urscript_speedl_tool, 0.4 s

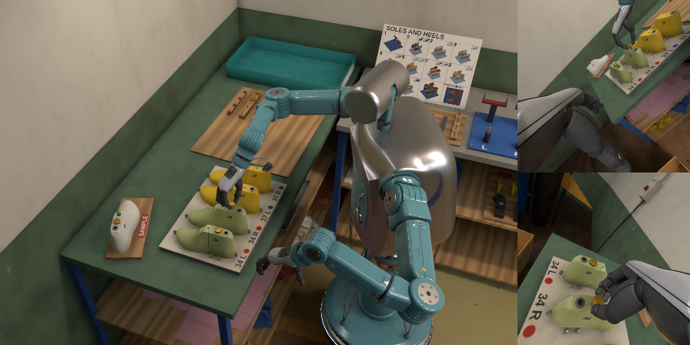R -127 1298 1278, 1 100 -1, -79 0 -61, 15, tips 15 31 124, 24 61 125, 6 60 125. L 30 1249 941, 0 100 0, 91 0 -41, 96, tips 15 12 123, 21 -106 124, 4 -106 125. Base. Camera 2246, -2 67 74, 100 3 0

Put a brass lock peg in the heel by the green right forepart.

speedl(in_tool([0.000, 0.001, 0.001, -0.01, -0.02, 0.22]), a=5) # right
rq_move(254) # right
set_thumb([0.000, 0.000, 0.000]) # right
set_index([0.000, 0.000, 0.000]) # right
set_middle([0.000, 0.000, 0.000]) # right
speedl(in_tool([0.000, 0.000, 0.000, 0.00, 0.00, 0.00]), a=5) # left
rq_move(0) # left
set_thumb([0.000, 0.000, 0.000]) # left
set_index([0.000, 0.000, 0.000]) # left
set_middle([0.000, 0.000, 0.000]) # left
set_base([0.000, 0.000, 0.000])
